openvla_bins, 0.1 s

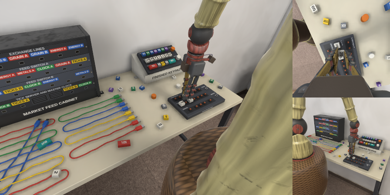R 184 -20 790, -4 77 64, -30 -62 72, 21. Base. Camera 570, 3 -76 -65

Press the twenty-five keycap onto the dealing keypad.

130 131 128 130 120 121 30 128 128 128
